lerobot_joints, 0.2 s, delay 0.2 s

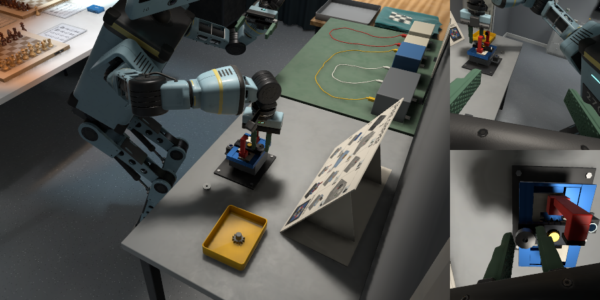R joints -22 127 55 86 -69 87 -60, 556 -394 106, 0 0 -100, -100 8 0, 29. L joints 91 23 -20 102 -62 86 -30, 462 67 261, -27 -94 -21, -96 27 4, 110. Torso joints 324. Base. Camera 610 -1293 870, -13 74 -66, 98 18 0
{"right_j1.pos": -22.0, "right_j2.pos": 127.1, "right_j3.pos": 55.4, "right_j4.pos": 85.5, "right_j5.pos": -69.0, "right_j6.pos": 86.8, "right_j7.pos": -59.6, "right_grip.pos": 27, "left_j1.pos": 90.7, "left_j2.pos": 23.1, "left_j3.pos": -20.2, "left_j4.pos": 101.7, "left_j5.pos": -62.0, "left_j6.pos": 85.5, "left_j7.pos": -29.9, "left_grip.pos": 100, "t1.pos": 323.9, "forward.pos": 0.0, "left.pos": 0.0, "turn_left.pos": 0.0}

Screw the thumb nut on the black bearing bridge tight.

{"right_j1.pos": -22.0, "right_j2.pos": 127.1, "right_j3.pos": 55.5, "right_j4.pos": 85.7, "right_j5.pos": -69.1, "right_j6.pos": 86.9, "right_j7.pos": -61.9, "right_grip.pos": 16, "left_j1.pos": 90.7, "left_j2.pos": 23.1, "left_j3.pos": -20.2, "left_j4.pos": 101.7, "left_j5.pos": -61.9, "left_j6.pos": 85.5, "left_j7.pos": -29.9, "left_grip.pos": 100, "t1.pos": 323.9, "forward.pos": -0.1, "left.pos": 0.1, "turn_left.pos": 0.0}
